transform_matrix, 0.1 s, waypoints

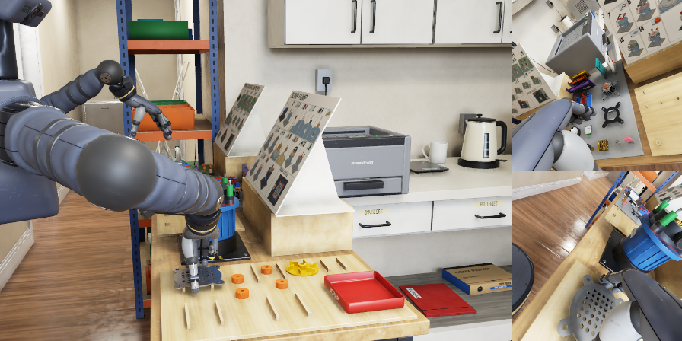R 346 -248 25, -2 0 -100, 37 93 -1, 96, tips 16 -13 123, 22 113 121, 4 113 125, -13 111 120, -22 39 58. L 471 305 240, 0 0 -100, -100 0 0, 96, tips 15 12 123, 21 -106 124, 4 -106 125, -13 -107 122, -28 -104 102. Base. Camera -62 -1149 446, 52 83 -20, 85 -53 -1
right matrix: -0.930 0.367 -0.016 0.346 0.367 0.930 -0.003 -0.248 0.014 -0.009 -1.000 0.025; gripper: 0.096; thumb: 0.016 -0.013 0.123; index: 0.022 0.113 0.121; middle: 0.004 0.113 0.125; ring: -0.013 0.111 0.120; little: -0.022 0.039 0.058
left matrix: 0.000 -1.000 -0.001 0.471 -1.000 0.000 0.000 0.305 0.000 0.001 -1.000 0.240; gripper: 0.096; thumb: 0.015 0.012 0.123; index: 0.021 -0.106 0.124; middle: 0.004 -0.106 0.125; ring: -0.013 -0.107 0.122; little: -0.028 -0.104 0.102
base: 0.000 0.000 0.000

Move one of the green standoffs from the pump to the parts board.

right matrix: -0.929 0.369 -0.014 0.346 0.369 0.929 -0.004 -0.248 0.012 -0.009 -1.000 0.025; gripper: 0.095; thumb: 0.015 -0.014 0.123; index: 0.021 0.112 0.122; ring: -0.014 0.111 0.120
left matrix: 0.000 -1.000 -0.001 0.472 -1.000 0.000 0.000 0.304 0.000 0.001 -1.000 0.239
base: 0.000 0.000 -0.001
